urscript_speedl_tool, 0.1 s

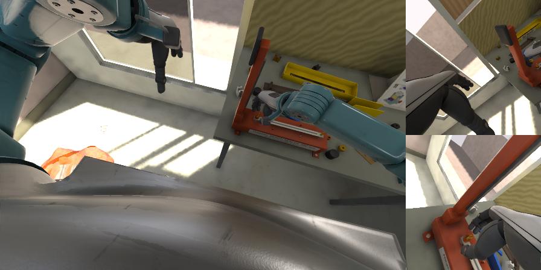R 210 479 314, 0 100 0, -17 0 99, 38, tips 15 20 125, 24 73 125, 6 73 126. L -77 253 292, 0 100 0, -24 0 -97, 96, tips 15 12 123, 21 -106 124, 4 -106 125. Base. Camera 1360, 0 90 43, 100 0 0

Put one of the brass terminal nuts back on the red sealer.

speedl(in_tool([-0.004, 0.000, -0.097, 0.00, 0.00, 0.00]), a=5) # right
rq_move(153) # right
set_thumb([0.000, 0.000, 0.000]) # right
set_index([0.000, 0.000, 0.000]) # right
set_middle([0.000, 0.000, 0.000]) # right
speedl(in_tool([0.000, 0.000, 0.000, 0.00, 0.00, 0.00]), a=5) # left
rq_move(0) # left
set_thumb([0.000, 0.000, 0.000]) # left
set_index([0.000, 0.000, 0.000]) # left
set_middle([0.000, 0.000, 0.000]) # left
set_base([0.000, 0.000, 0.00])
